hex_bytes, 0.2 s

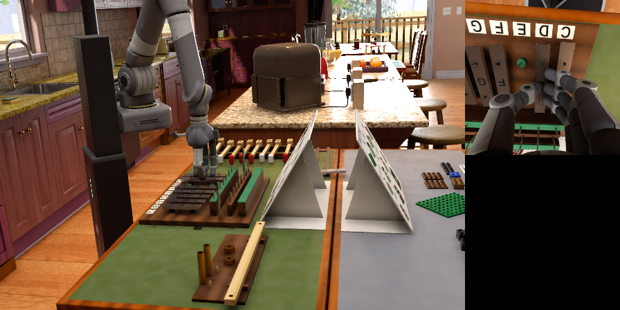R -135 562 1768, 0 100 0, 21 0 98, 3, tips 0 -14 176, 30 12 178, 0 12 178, -30 12 178. Base. Camera 627, -2 27 96, 100 6 0

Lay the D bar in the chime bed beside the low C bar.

7FF7FE81F800800800FFF800800800800800800800800800800800800800800800
